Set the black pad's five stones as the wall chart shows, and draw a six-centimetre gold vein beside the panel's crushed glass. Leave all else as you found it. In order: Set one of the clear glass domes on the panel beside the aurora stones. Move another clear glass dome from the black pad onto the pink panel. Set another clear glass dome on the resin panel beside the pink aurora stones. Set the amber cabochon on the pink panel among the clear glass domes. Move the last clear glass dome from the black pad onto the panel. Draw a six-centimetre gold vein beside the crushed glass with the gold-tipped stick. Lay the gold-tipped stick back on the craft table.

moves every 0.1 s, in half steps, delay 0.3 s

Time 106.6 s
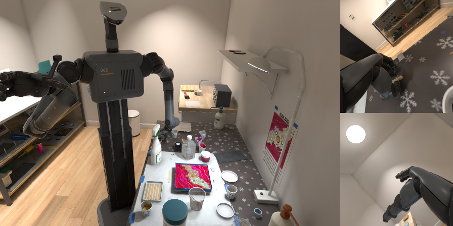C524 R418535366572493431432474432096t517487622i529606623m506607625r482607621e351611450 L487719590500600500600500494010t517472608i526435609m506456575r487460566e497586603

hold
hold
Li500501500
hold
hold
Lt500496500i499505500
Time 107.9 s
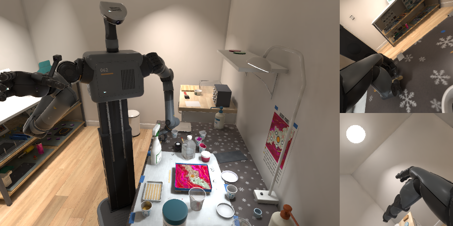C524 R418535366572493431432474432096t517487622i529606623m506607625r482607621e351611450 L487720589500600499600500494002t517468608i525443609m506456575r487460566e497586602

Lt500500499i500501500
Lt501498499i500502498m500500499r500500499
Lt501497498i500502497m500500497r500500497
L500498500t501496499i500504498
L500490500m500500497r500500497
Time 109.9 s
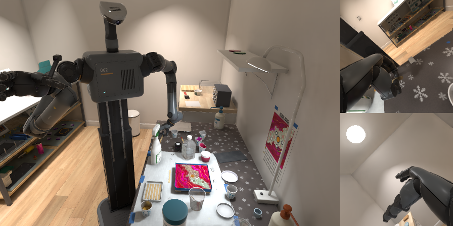C524 R418535366572493431432474432096t517487622i529606623m506607625r482607621e351611450 L492702582496600502600504499000t517467608i524447610m506456568r487459561e502573606

L542448423515474521500
L541450420515474521500
L538454424516474522500
L538458424516472522500
L533460424516472522500
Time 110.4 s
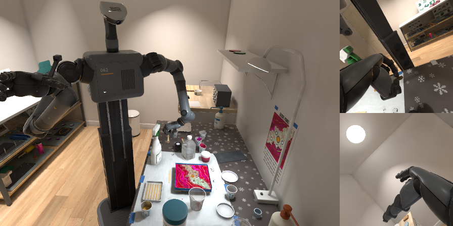C524 R418535366572493431432474432096t517487622i529606623m506607625r482607621e351611450 L502686562476596512595520523000t517467608i524447610m506456568r487459561e512572601

L529462423517474520500
L527464423518474518500
L523466423518474518500
L520466420518474518500
L514470419518474516500
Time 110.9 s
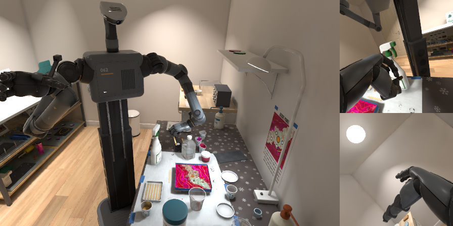C524 R418535366572493431432474432096t517487622i529606623m506607625r482607621e351611450 L511674541455587518581531550000t517467608i524447610m506456568r487459561e519578594

L508474417518474516500e519520470
L501478415518472516500
L493482412519472514500
L485486410517472513500
L479492408517470513500
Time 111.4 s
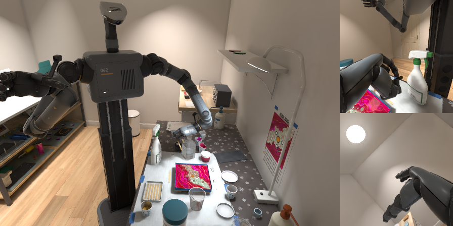C524 R418535366572493431432474432096t517487622i529606623m506607625r482607621e351611450 L514665519437575520560531573000t517467608i524447610m506456568r487459561e525584586

L473496408517470511500
L465502406517470511500
L460506409516470511500e498526472
L457508408514470510500e498526472
L454510411512472508500
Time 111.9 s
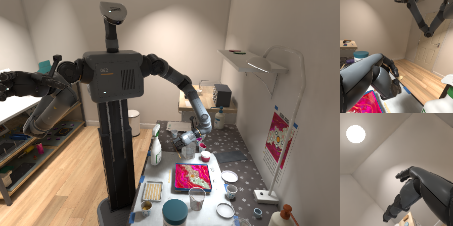C524 R418535366572493431432474432096t517487622i529606623m506607625r482607621e351611450 L508662493424563513534523591000t517467608i524447610m506456568r487459561e526592578

L453512413512474508500
L451512414510474507500
L447514413508474507500
L446514415509474505500
L446514415509476505500
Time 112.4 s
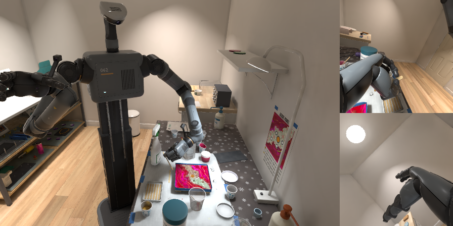C524 R418535366572493431432474432096t517487622i529606623m506607625r482607621e351611450 L496664467416554501508511599000t517467608i524447610m506456568r487459561e525601569

L446514415507478504500e495524448
L444516414505480504500e496524443
L444516416503482503500e492524437
L446518417502484501500
L445522419502486501500
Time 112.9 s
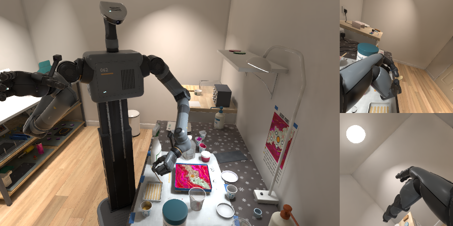C524 R418535366572493431432474432096t517487622i529606623m506607625r482607621e351611450 L481667443414548487486502599000t517467608i524447610m506456568r487459561e523609557

L448526424500490500500
L463528443
L479528466
L491520487
L499506498
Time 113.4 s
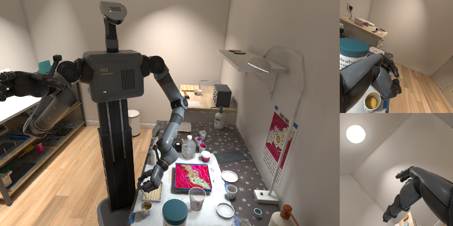C524 R418535366572493431432474432096t517487622i529606623m506607625r482607621e351611450 L466673421414546478475500597000t517467608i524447610m506456568r487459561e518616538

hold
hold
L497508511
L495516524
L494522527
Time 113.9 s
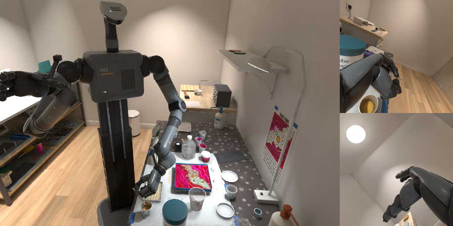C524 R418535366572493431432474432096t517487622i529606623m506607625r482607621e351611450 L464676418415547478475500597000t517467608i524447610m506456568r487459561e514618533

L496528526
L502538515
L509548505502500499500
L511552499
L511550497
